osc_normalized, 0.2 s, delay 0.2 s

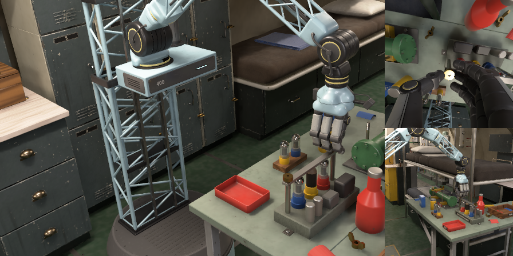R 853 42 167, 1 0 -100, 14 -99 0, 21, tips 0 -22 175, 30 17 176, 0 22 178, -30 15 176. Camera 1500 -962 826, -70 55 -45, 65 76 -9

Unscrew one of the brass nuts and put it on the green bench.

[0.004, 0.004, 0.008, -0.001, 0.001, 0.555, 0.92, 0.000, 0.000, 0.000, 0.000, 0.000, 0.000, 0.000, 0.000, 0.000, 0.000, 0.008, 0.005]
